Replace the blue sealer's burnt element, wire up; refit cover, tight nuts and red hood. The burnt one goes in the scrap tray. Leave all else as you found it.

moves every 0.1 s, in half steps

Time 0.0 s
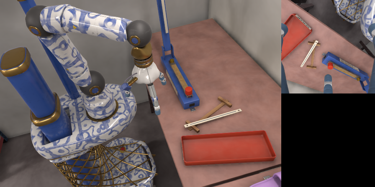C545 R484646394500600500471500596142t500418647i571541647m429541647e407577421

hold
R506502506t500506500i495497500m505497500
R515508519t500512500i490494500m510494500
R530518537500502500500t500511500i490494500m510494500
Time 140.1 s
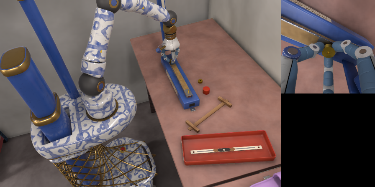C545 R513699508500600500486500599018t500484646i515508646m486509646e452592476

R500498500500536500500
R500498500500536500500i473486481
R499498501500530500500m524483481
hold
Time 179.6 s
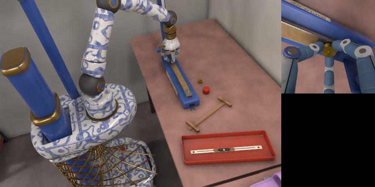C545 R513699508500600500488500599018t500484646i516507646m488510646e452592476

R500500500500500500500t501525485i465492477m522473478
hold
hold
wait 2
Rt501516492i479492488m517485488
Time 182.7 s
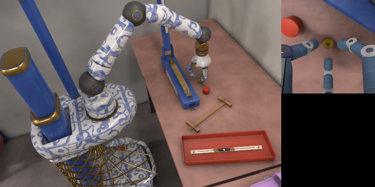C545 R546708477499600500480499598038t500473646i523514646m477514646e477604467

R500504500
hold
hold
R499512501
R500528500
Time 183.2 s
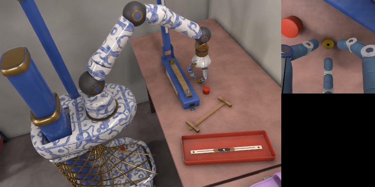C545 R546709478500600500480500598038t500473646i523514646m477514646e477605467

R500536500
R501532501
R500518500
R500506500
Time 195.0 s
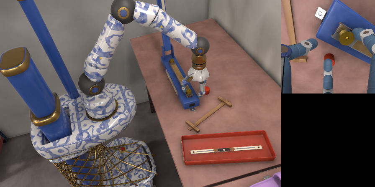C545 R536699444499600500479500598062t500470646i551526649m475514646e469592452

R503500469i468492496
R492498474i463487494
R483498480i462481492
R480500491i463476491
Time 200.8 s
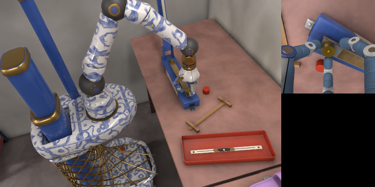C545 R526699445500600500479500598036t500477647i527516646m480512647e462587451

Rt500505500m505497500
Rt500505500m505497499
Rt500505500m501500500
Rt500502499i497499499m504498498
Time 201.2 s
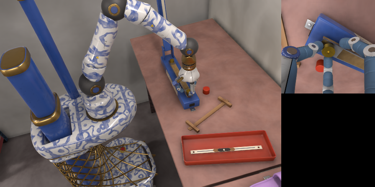C545 R526699445500600500480500598031t500482647i527516646m482510647e462587451

R499500501500508500500t500509496i488493496m514492493
R499500501500524500500t500517491i477487490m524486485
R497500500500536500500t500523486i473484485m529484479
R496498501500540500500i481489488m527484480e497502517
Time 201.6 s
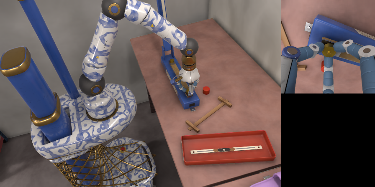C545 R527699445500600500498500600018t500484645i517509643m487509645e462587452

R496498501500538500500
R497498503500530500500i481490489m525482481
R497498503500522500500i481491489
R497498503500520500500t500521488m524481481
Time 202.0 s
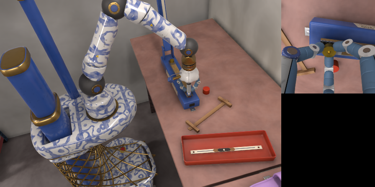C545 R527699445501600500519500598018t500484645i517509643m487509645e462587454

R497498503501520501500
R497498503501520501500
R497498503500520500500
R497496503500522500500m523480481
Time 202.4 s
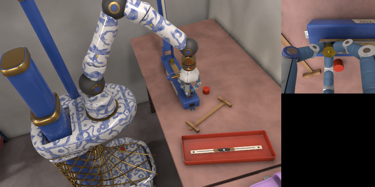C545 R527699445501600500533500594018t500484645i517509643m487509645e462588455

R497498503500522500500
R497498503500520500500
R497496503501520501500
R497498503501520501500
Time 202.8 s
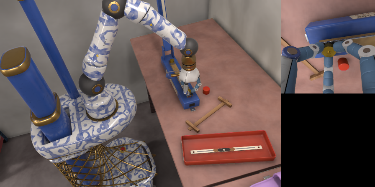C545 R527699445500600500547500588018t500484645i517509643m487508645e462588456

R497498503500520500500
R497498503500522500500
R497498503500522500500i480492489m523479481
R497498503500520500500
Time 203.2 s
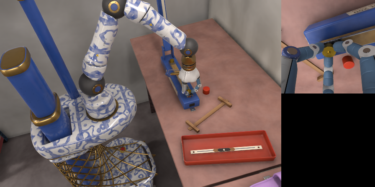C545 R526699445501600500560500580018t500484645i517509643m486508645e461588457

R499498504500520500500
R500498503501520501500
R500498503501522501500
R500498503500522500500
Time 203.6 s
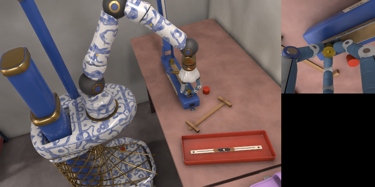C545 R526699445500600500571500570018t500484645i516509643m486508645e462589458

R499496504500520500500
R500498503500520500500m522479481
R500498503501522499500
R500496503501522499500e497502511
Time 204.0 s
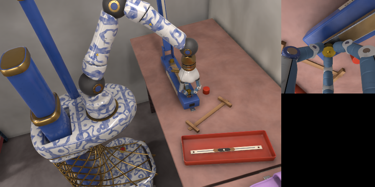C545 R526699445500600500581500559018t500484645i517509643m486508645e461589459

R500498503500520500500
R500498503500520500500
R500498503500522500500
R500498503500522500500t500522487i481492489m522478480
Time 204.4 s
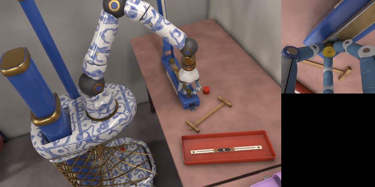C545 R526699445500600499588500547018t500484645i517509643m486508645e461590461

R500498503500522500500
R500498503503522500500
R500496503503520500500
R500498503500520500500
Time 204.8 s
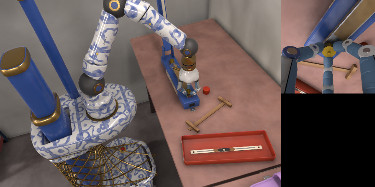C545 R526699445500600500594500533018t500484645i517508643m487508645e461590462

R500498503500518500500
R500496503500514500500i480494490m521477481
R500498503500510500500
R500498503500508500500
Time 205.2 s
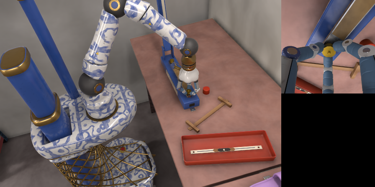C545 R526699445500600500597500525018t500484645i517508643m487508645e461590463

R500498503501508499500
R500498503501508499500
R500498503500508500500
R501498504500508500500
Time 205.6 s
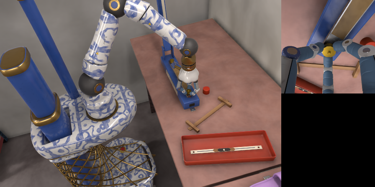C545 R526699445500600500598500520018t500484645i517508643m487508645e461590463

R501498504500508500500m521476481
R500498503500510500500
R500498503500510500500
R500498503500508500500
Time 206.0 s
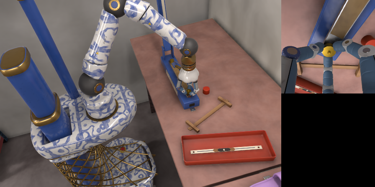C545 R526699445500600499599500515018t500484645i517508643m487508645e461591464

R501498504501508499500i480495489m520475480
R501498504501508499500
R501498504500508500500
R501498504500508500500
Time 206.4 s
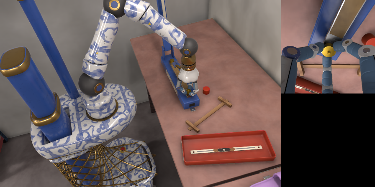C545 R526699445500600499599500510017t500485645i517509643m485500644e461591464

R500498503501508501500
R503496503501508499500i479493488m519495490
R507498499501512499500t500520489i479489487m522504490
R507498499501518499500
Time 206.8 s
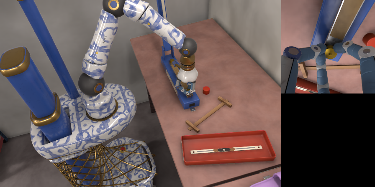C545 R525699445500600500600500503014t500488644i516510643m491489638e461591465

R510498499499520499500
R510498499499520499500i477489486m523502489
R508498500501522499500e501508513
R508498500501522499500t500521488
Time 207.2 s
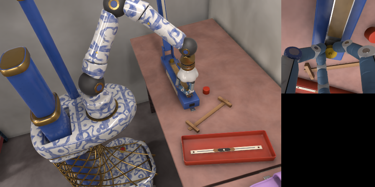C545 R525699446500600500599500488014t500487645i516508643m491490639e461592466

R510498499499522499500
R509500497499522499500m524502488
R509500497500522497500t500522487i475491485
R510498496501522499500m524501487
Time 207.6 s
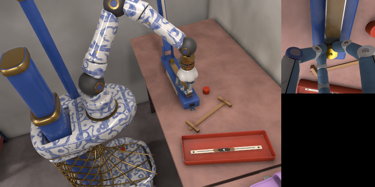C545 R525699446500600500596500474011t500490644i516508643m492490640e461592468

R511500495501522499500
R511500495500522497500t500520488i475491485m524500486
R511500495500520497500i478489487
R510500493499520499500
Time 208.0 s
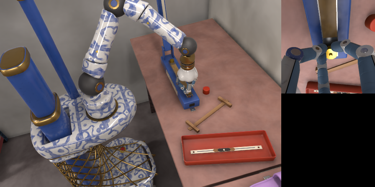C545 R525699446499600500592501460011t500489645i515505643m492490640e461593470

R510500493499522499500
R510500493500522497500t500522487i477492486
R509500492500522497500i476493486
R509500492500522497500
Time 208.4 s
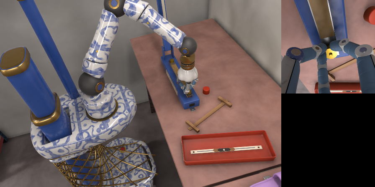C545 R525699446500600500584500446010t500489645i516503643m491491641e461594471

R509500492500522500500
R510500490500522500500m526499485
R509500489499520499500t500522486
R509500489499520496500i477493486
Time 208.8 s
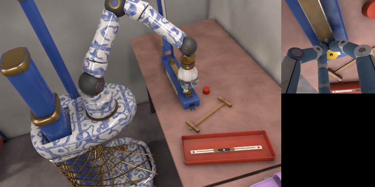C545 R525699447499600500576501435008t500491645i514502642m493491641e461595472

R510500487500518497500t500521487m525499484
hold
hold
Rt500522487
hold
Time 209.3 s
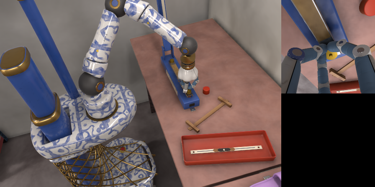C545 R525699447499600501572501430007t500491645i512500642m491490641e461595473

R504498490t500512494i489498495m513497493
R501496496t500500499i501500501m501500500
R500490500499500499500t500498500i502501501m499500500
R499480504t500498500m499501500e486496505
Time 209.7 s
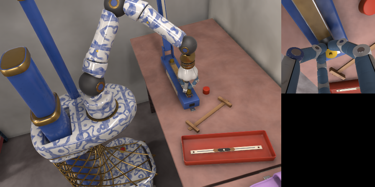C545 R525697447500600500572500430011t500488646i514500643m490490642e460595473

R499478501499492499500t500499499i501502499m498502500e487494501
R503486494500480500500t500493500i506507502m491508502
R506494489500474500500t500487501i512512503m487514503
R506496489500476500500t500488501i510511503m490518504
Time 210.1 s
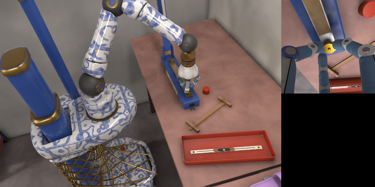C545 R526695446500600500581500441027t500479646i522509645m481500644e459593472

R503498492500462500500i506507502m494514503
R501500496500432500500t500497500i501503501m498509501
R501500499500412500500i498501501m499505501
R500498500500406500500e500486472
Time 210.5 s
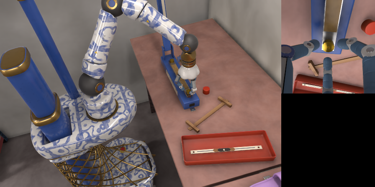C545 R526695445500600500599500489037t500474646i524513646m478512646e459591466

R500498500500404500500
R500500500500404500500
R500500500500404500500
R500500500500404500500
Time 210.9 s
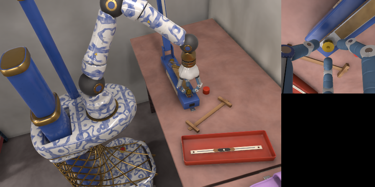C545 R526695445500600500583500556036t500474646i523513647m477513647e459588460

R500498500500404500500e499492479
R500498500500406500500
R500500500500406500500
R500500500500404500500
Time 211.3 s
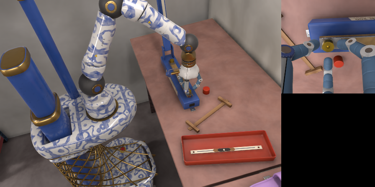C545 R526695445500600500526500597036t500474646i523513647m477513647e459586455

R500500500500404500500
R500498500500404500500
R500504500500420500500e502498487
R500512500501446499500
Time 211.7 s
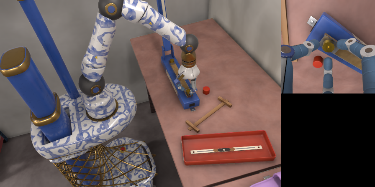C545 R526695445500600500464500593036t500474646i523513647m477513647e460586450

R499520501500466500500
R500522500500474500500
R500516500500480500500
hold
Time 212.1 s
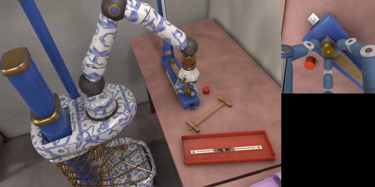C545 R526699445500600500448500586036t500474646i523513647m477513647e462587450

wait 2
R500500500500500500500t500502500i498499500m503499500
Rt500504500i496498500m505498500
Rt500504500i496498500
Rt500504500i496497500m504497500
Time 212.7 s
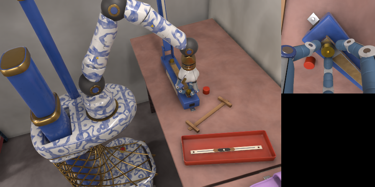C545 R526699445500600500448500585029t500477646i520512647m481511647e462586450

Rt500504500i496497500m504497500
Rt500504500i496497500m504497500
Rt500504500i496498500m504497500
Rt500501500i499500500m501499500
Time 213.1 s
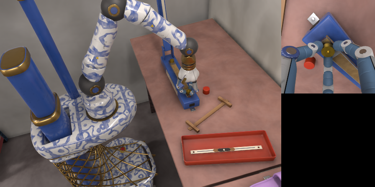C545 R526699445500600500448500585022t500481647i516509647m484509647e462586450

Rt500509495i487493493m513493493
Rt500519490i476487484m524486484
Rt500525485i470483477m530482476
Rt500523486m529483477
Ri471484479m529483478
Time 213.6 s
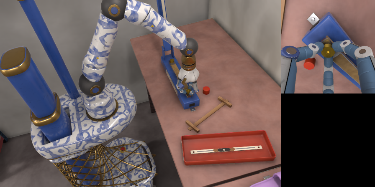C545 R526699445500600500448500585018t500483645i515508646m486509646e462587450

Rt500523487m528483479
Rm528482479
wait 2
R500498500500506500500
R500498500500514500500
R499498499500516500500
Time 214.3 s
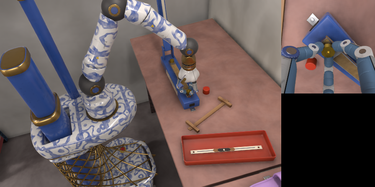C545 R526699445500600500453500588018t500483645i516507646m487509646e462587450

R499500499500516500500
R499500499500518500500
R499498499500516500500i469486479m526480479
R500498500500512500500
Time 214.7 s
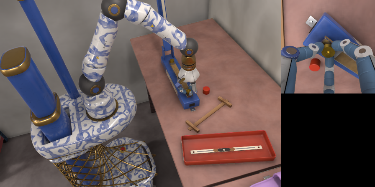C545 R526699445500600500463500593018t500483645i516506646m487511646e462587450

R500500500500508500500t500522487i469488478m526478478
R500500500500508500500
R500498500500506500500
R500498500500506500500i468489479m525477478
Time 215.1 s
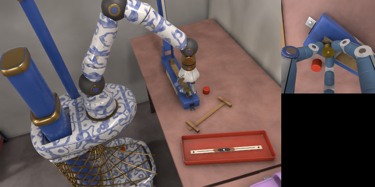C545 R526699445500600500468500595018t500483645i516506645m487511646e462587451

R500498500500508500500
R500498500500510500500i468490479m524476478
R500498500500514500500
R500498500500516500500
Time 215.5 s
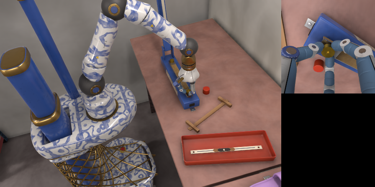C545 R526699445500600500475500597018t500483645i516506645m488511646e462587451

R500500500500516500500i467491479m523474478
R500500500500514500500
R499498499500510500500
R499498499500508500500
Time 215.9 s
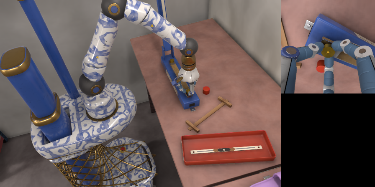C545 R526699445500600500483500599018t500483645i516507645m487510646e462587452

R499498499500506500500
R500498500500506500500
R500498500500506500500t501522487i467492479m523474478
R499498499500506500500
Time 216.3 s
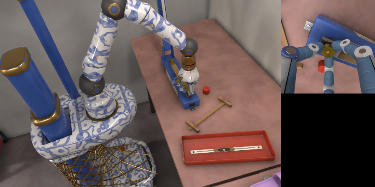C545 R526699445500600500487500599018t500483645i516506645m487510646e462587452

R499500499500508500500
R500498500500508500500e498502510
R500498500500508500500
R500500500500500500500i466493479m523473478
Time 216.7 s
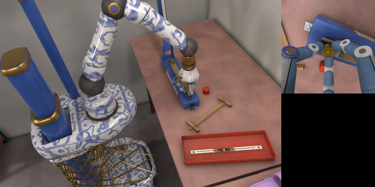C545 R526699445500600500491500600018t500483645i516506645m487510646e462587453

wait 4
Rt501516492i474494486m518480486
Rt500505498i492498497m505494497
Rt500499500i501500500m499500500
Rt500499500i501501500m499500500
R500500500500500500500t500499500i501502500m498500500
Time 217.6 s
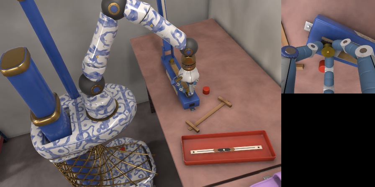C545 R526699445500600500489500599023t500481646i518507646m485511646e462587453

Rt500498500i501502500m498500500
Rt500493500i505505500m493503500
Rt500488500i511509500m487506500
Ri509507500m489505500
hold
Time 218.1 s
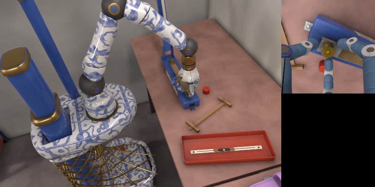C545 R526699445500600500489500599044t500470646i526515646m475516646e462587453

Rm498500500
Rt500500501i500501501
R500498500t500500501
R499486499
R503472500
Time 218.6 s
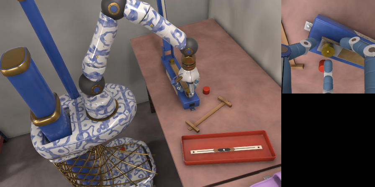C545 R526698445500600500489500599048t500468647i528516647m473516646e461587453

R515460507500498500500
R532458519500496500500
R556472532500494500500
R576492544500494500500
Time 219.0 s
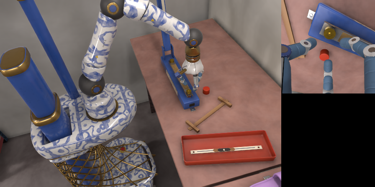C545 R533690449500600500486500599048t500468647i528516647m473516646e462588453

R583512545500494500500
R577526542500492500500
R555548531501492499500
R534562518501494499500
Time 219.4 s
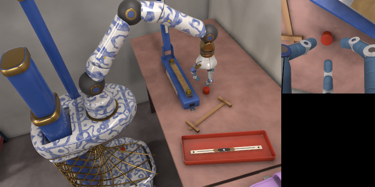C545 R548696458499600500481500598048t500468647i528516647m473516646e475598458

R515552507
R506536503
R500516500
hold
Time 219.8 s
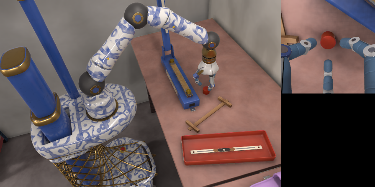C545 R551704459500600500480500598048t500468647i528516647m473516646e479603459

R499500499
R499500499500498500500
hold
hold
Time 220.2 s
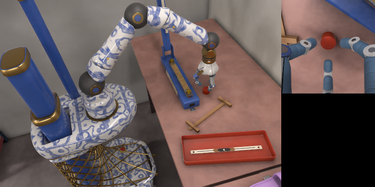C545 R551704459500600500479500598048t500468647i528516647m473516646e479602459

R500510500
R500522500
R500534500
R499540501
